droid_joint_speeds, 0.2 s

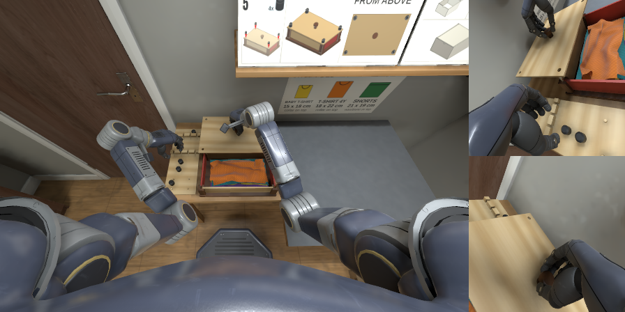R joints -13 28 -11 84 5 -72 -1, 556 -10 150, 4 0 -100, 90 43 4, 19, tips 15 30 124, 21 62 125, 3 66 126, -13 58 122, -28 59 109. L joints -18 23 53 96 19 -102 -74, 459 250 127, 0 0 -100, -70 71 0, 40, tips 15 -20 125, 21 -74 125, 4 -74 125, -13 -75 122, -28 -77 109. Torso joints 660. Base. Head 0 60. Camera 101 1 724, 50 0 -87, 0 -100 0

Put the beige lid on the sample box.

[-0.01, -0.20, -0.03, 0.27, -0.05, -0.06, 0.03, 0.96, 0.000, 0.000, 0.000, 0.000, 0.000, 0.000, 0.000, 0.000, 0.000, 0.000, 0.000, 0.000, 0.000, 0.000, 0.000, 0.00, 0.00, 0.00, 0.00, 0.00, 0.00, 0.00, 0.59, 0.000, 0.000, 0.000, 0.000, 0.000, 0.000, 0.000, 0.000, 0.000, 0.000, 0.000, 0.000, 0.000, 0.000, 0.000, 0.000, 0.000, 0.000, 0.00, 0.00, 0.00]
